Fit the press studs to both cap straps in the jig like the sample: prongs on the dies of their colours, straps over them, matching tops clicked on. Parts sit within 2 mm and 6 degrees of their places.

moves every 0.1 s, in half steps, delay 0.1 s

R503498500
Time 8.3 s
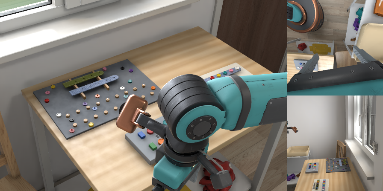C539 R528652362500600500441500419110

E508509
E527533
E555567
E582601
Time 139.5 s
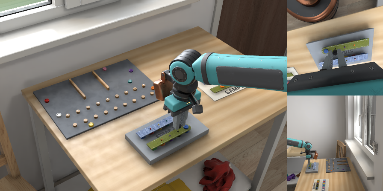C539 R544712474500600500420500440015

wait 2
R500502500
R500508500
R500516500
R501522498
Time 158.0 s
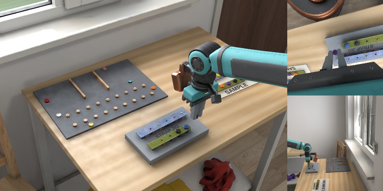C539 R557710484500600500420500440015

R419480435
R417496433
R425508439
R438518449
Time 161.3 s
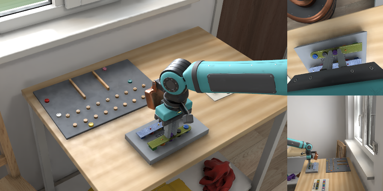C539 R537717468500600500420500440015

R500500500
R500504500
hold
R503502500500500500510
R503500500500500500506
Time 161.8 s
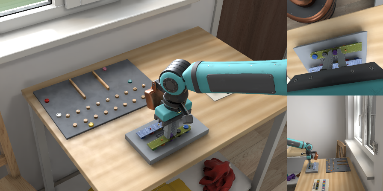C539 R537718468500600500420500440015

hold
R501498498
R501496498
R501486498
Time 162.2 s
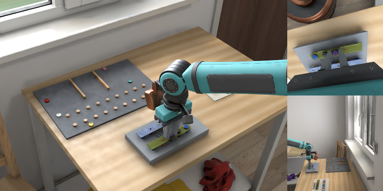C539 R537718468500600500420500440021

R502476501
R499460512
R497450528
R491450558
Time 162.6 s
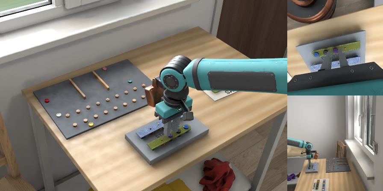C539 R537713470500600500420500440021

R486460589
R481474613
R478484626500500500503
R479492629
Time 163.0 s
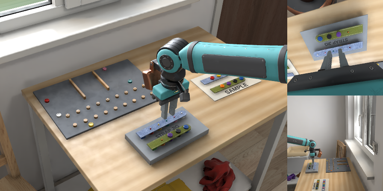C539 R534707486500600499420499440024

R479496632
R479498632
R478500630503500500500
R478506630
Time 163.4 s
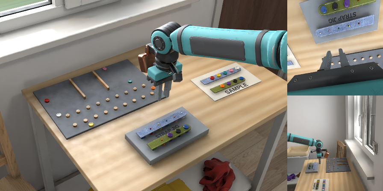C539 R530707509500600499420499440024

R477512628
R481522623
R482532611
R487542588
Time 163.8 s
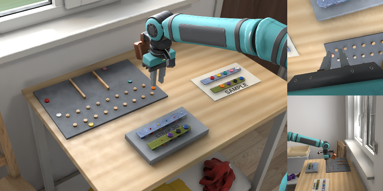C539 R526710529500600500420500440024

R491548563
R494544535
R497534518
R499518504
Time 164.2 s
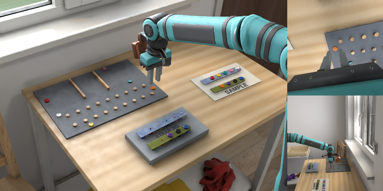C539 R525718538500600500420500440024

hold
hold
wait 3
R501506498
R500516497
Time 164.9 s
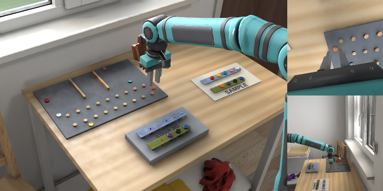C539 R525719538500600500420500440024

R500524497
R500526497
R501522498
R501516498
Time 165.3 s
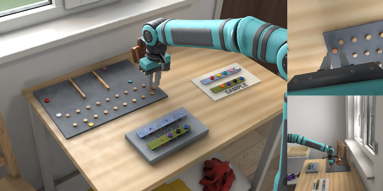C539 R525723538500600500420500440024

hold
R501502498
hold
hold
